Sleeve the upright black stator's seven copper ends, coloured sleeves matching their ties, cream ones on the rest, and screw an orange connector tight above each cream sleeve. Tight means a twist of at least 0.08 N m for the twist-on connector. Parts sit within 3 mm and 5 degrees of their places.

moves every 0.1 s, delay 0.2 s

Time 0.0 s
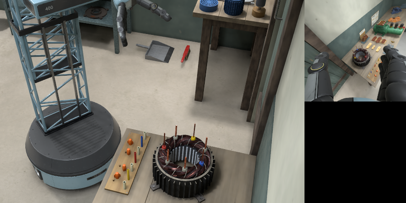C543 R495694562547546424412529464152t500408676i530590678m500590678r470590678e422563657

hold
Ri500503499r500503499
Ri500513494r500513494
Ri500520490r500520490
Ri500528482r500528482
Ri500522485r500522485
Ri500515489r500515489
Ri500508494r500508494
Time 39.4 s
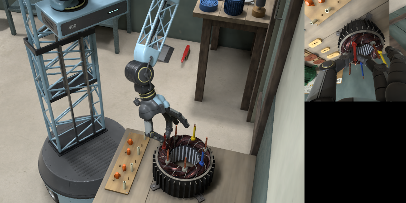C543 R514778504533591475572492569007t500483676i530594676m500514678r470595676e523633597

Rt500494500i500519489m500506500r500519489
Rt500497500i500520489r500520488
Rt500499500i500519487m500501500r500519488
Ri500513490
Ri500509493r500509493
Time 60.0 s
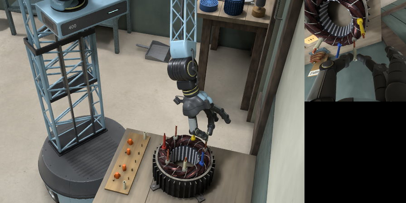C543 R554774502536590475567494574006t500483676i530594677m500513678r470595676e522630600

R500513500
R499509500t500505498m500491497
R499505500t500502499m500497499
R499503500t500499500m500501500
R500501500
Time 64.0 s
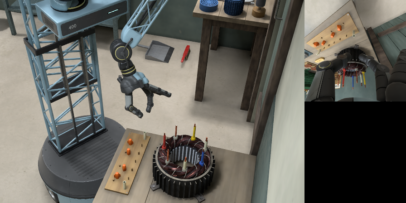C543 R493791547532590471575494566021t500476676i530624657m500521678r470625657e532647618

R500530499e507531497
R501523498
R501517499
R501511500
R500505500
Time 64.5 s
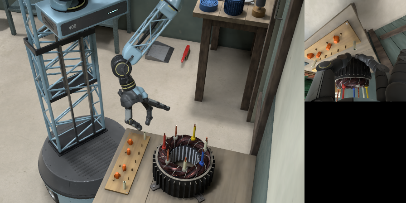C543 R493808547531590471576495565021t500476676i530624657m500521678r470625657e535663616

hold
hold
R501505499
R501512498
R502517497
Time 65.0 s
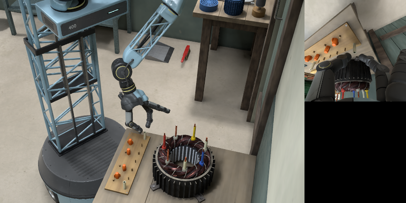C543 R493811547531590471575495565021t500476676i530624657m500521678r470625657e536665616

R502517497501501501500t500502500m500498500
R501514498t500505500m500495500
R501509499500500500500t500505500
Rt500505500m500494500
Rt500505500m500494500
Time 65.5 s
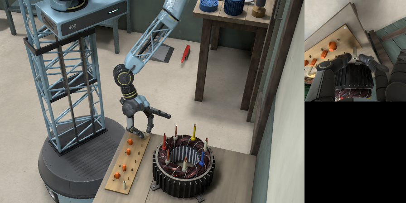C543 R494818546530591472576495565016t500479676i530624657m500518678r470625657e536671614

Rt500505500m500494500
Rt500501500m500498499
Rt500503498i500499501m500494497r500499501
Rt500506497i500495504m500489495r500495504
R499499500t500508497i500491508m500488495r500492507
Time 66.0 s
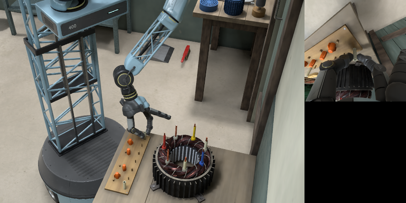C543 R494818546531591471576495565009t500482676i530624657m500514679r470625657e536672614

R499492500t500507497r500492507e500494503
R500482500t500508497i500492506m500488495r500492506e499485505
R500472500i500492506r500492506
R500464500i500492506r500492505
R500454498i500492505r500492505
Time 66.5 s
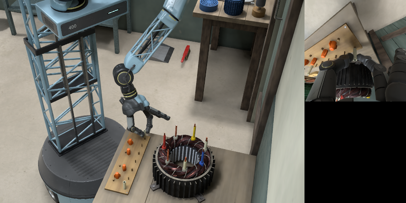C543 R494813546531591471576495565007t500483675i530614666m500513678r470614666e536666615

R501448497500501500500i500496503r500493504e488442506
R502445494r500492504e483438506
R503446491i500498501r500493504e479436504
R505447487500501500500i500501500r500493504e474436502
R506448482r500494503e470437500
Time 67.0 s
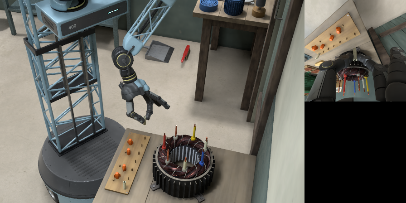C543 R494788544531591471576495564007t500483675i530607671m500513678r470603672e528636617

R509452476e468442495
R512457468e468450490
R515466460500501501500r500498501e472463484
R518475455e479476479
R520486451500501500500e488491475
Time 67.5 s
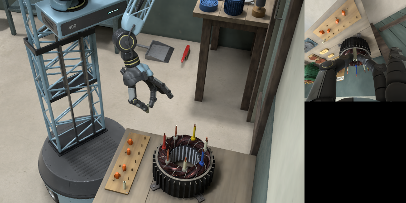C543 R499763532531591471577495564007t500483675i530607671m500513678r470596676e512608614

R520493449e495503472
R519499449500501500500
R519500451
R518502456
R515503462499501499500e505517479
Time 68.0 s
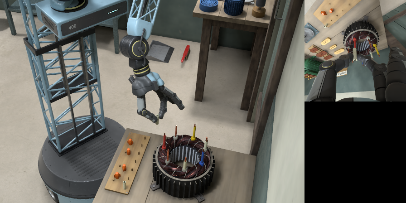C543 R509758506529591471578495562007t500483675i530607671m500513678r470595677e509609599

R512505468
R510507475
R507510484
R503511492
R501508498
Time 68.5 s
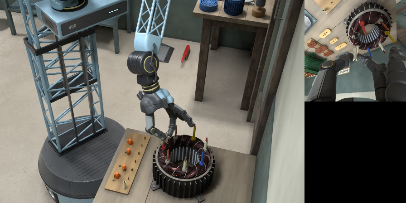C543 R516761488530591470579495562007t500483675i530607671m500513678r470595677e511617589

R501503500
R500501500
hold
hold
hold
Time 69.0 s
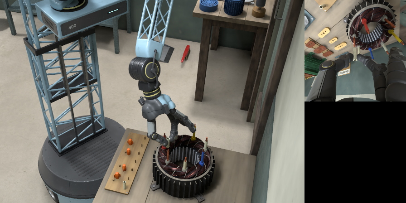C543 R517764487530591470578495562007t500483675i530607671m500513678r470595677e512619588

hold
R500502499501500500500
R500504498501500499500
R500506498501500499500
R500506499501500499500
R500506500
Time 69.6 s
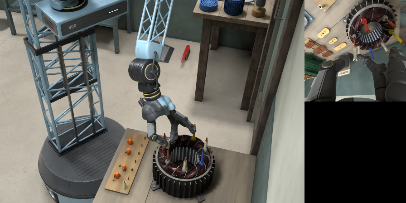C543 R517766486531591471578493562007t500483675i530607671m500513678r470595677e512620586

R500505500
R500505500
R500505500
R500504500
hold
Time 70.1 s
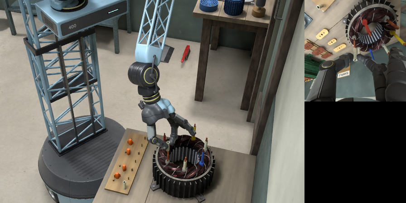C543 R517768486531591471578493562007t500483675i530607671m500513678r470595677e512622585

hold
hold
R500506500
R500512500
R500519500e507517495
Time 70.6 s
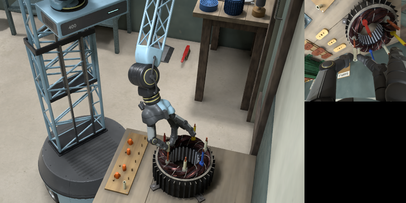C543 R517770487531591471578493562007t500483675i530607671m500513678r470595677e512623584

R500522499e508520495
R500522500e507520494
R500519500e505516494
R499514500e504512496
R499509501t500505498m500491497
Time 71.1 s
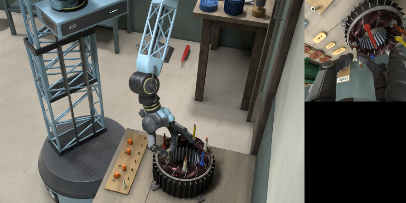C543 R517780486531591471578493562007t500483675i530607671m500513678r470595677e516632582

R500505500t500502499i500501500m500497499
R500503500t500499500m500501500
hold
Rt500499500i500501500
Rt500499500i500498501m500501500
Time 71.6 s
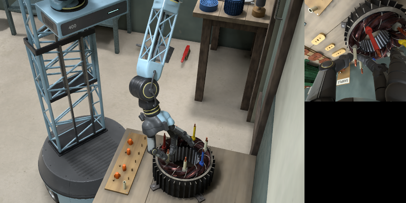C543 R517783486531591471578493562010t500482676i530607671m500515678r470595677e517634581

Rt500497500i500499501m500503500
Rt500494500i500505497m500507500r500510495
Ri500515489m500505500r500517491
Rt500497500i500511492r500517490
Ri500514489r500515490
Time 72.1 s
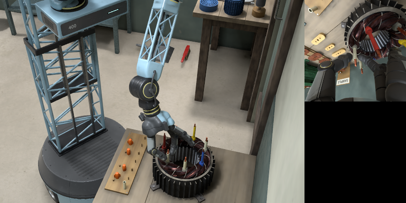C543 R517783486531591471578493562020t500477676i530611668m500521678r470606671e517634581

Ri500512490r500511491
Rr500512491
Ri500505496r500509493
Ri500505496
Ri500505496
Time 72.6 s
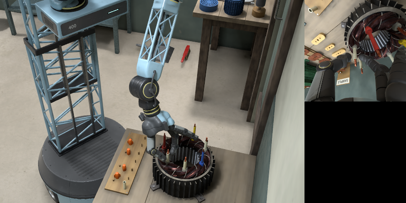C543 R517783486531591471578493562021t500477676i530620661m500521678r470623659e517634581

R500493500
R500484500r500501499
R499472500500499500500
R496465500
R483464499500497500500e486472504
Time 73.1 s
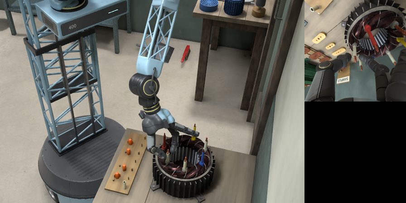C543 R517777486531591471578493562021t500477676i530625657m500521678r470623658e515629582

R467467497501496500500e484475498
R454477496501496500500
R448487495500496501500
R446497496500495501500
R446504495500495501500
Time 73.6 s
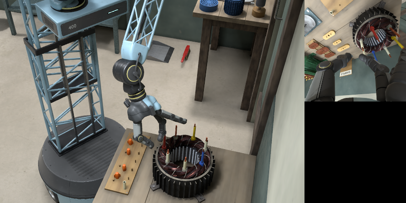C543 R500762485533591473574493567021t500477676i530625657m500521678r470623658e506617580

R450517495501495501500e489515467
R457529494501496501500e494527465
R468541495500496501500e498535466
R477548496500495500500e500542467
R485551496500495500500e502546471
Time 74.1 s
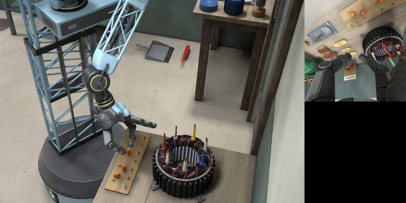C543 R475776483534591477567494574021t500477676i530625657m500521678r470623658e501626563

R491551496500496501500
R497547497500497501500
R499542498500497500500
R500535498499497500500
R502529499
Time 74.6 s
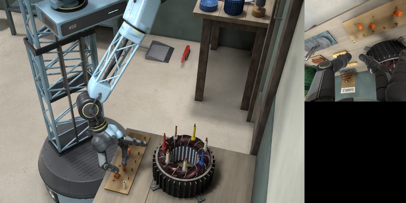C543 R472798481535592480562494578021t500477676i530625657m500521678r470623658e501649550

R502522499e504521497
R501517500
R500510499
R500505500
hold
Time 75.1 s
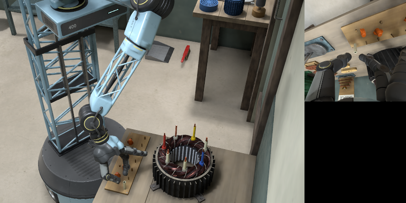C543 R472810480535591480561494579021t500477676i530625657m500521678r470623658e502659548

hold
hold
R502505499
R504511498
R505516498
R505517498500500501500t500502500m500497500
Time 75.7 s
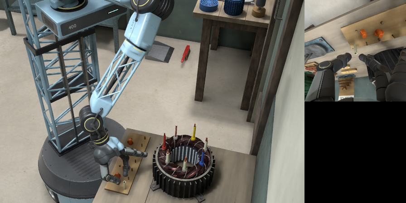C543 R473812480535591480561494579021t500477676i530625657m500521678r470623658e502661547

R504514499t500505500m500494500
R504509499
R501504500t500505500m500494499
Rt500505500m500494499
Rt500505500m500494500
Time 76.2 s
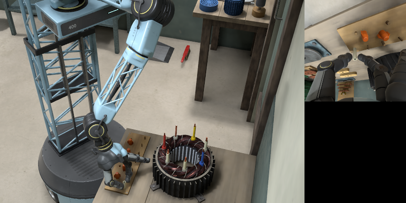C543 R475818479534592480561495579011t500481676i530625657m500515678r470623658e503666547

Rt500501499m500498499
Rt500503498i500497502m500494497r500499500
Rt500506497i500493506m500489495r500496503
R500499500t500507497i500493506m500488495r500492506
R500491500i500492506r500493506
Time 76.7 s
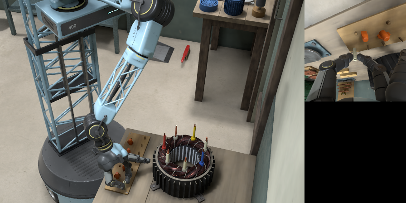C543 R475818479534592480561495579008t500483676i530623658m500513678r470621660e503665547

R500482500t500507498i500492506r500495504
R500471500i500492506r500497502
R500463500500501500500i500492505e501469510
R501454501500502500500i500492505e502461515
R502448502500502500500t500507497i500492505r500498501e501456518
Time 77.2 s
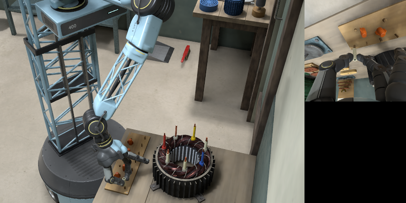C543 R475809479534592479561495579006t500483676i530612667m500513678r470610669e503656549

R505445504500502500500i500492505r500497502e500454521
R507445506501502500500i500492504r500496502
R512446508501502500500
R516448511500502500500
R522453516500502500500i500496502r500496502e502458538
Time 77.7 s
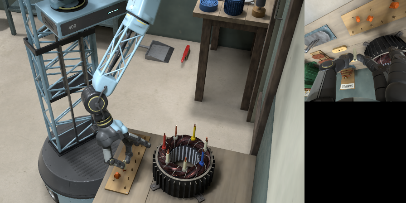C543 R478782481533592478564495576006t500483675i530599674m500513678r470605672e503631561

R528458521r500495503e503462541
R535466525501502500500e505467544
R539476529
R543486532500502500500
R544494533500502500500
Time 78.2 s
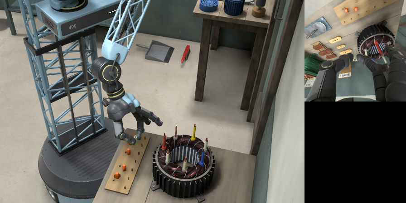C543 R494759493533592477567495574006t500483675i530595677m500513678r470600675e504612582

R545499532500502500500e511493538
R543502532e511496536
R539503529500501500500e509498531
R534503525e507498526
R528505521500501499500
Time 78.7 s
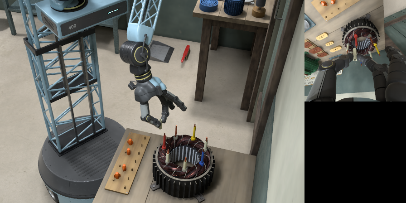C543 R516758510532592476570495572006t500483675i530594677m500513678r470599675e509608602

R523507517
R514510511500501500500
R507511505
R502509501
R500504500
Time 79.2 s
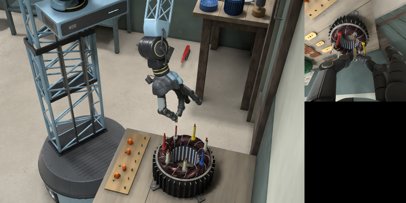C543 R526762518531592475571495570006t500483675i530594677m500513678r470599675e512610608

R499501500
hold
hold
hold
R500501500
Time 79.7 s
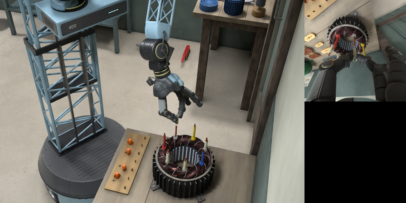C543 R526764518531592475571495570006t500483675i530594677m500513678r470599675e513611608

R499503500501500500500
R499505500502500499500
R498505499
R499505500
R500505501
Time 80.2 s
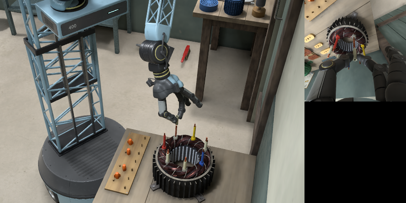C543 R526765517532592476571493570006t500483675i530594677m500513678r470599675e513612606

R500506501
R500506500
R500504500
R500502500
hold
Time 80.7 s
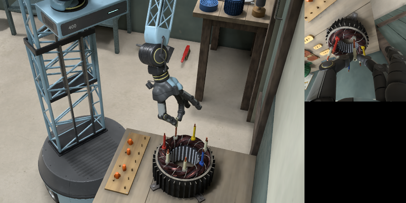C543 R526768518532592477571493570006t500483675i530594677m500513678r470599675e515614605

hold
hold
R500505500e504507500
R500512500e507513498
R500519500e510518496
R499523500e512522496
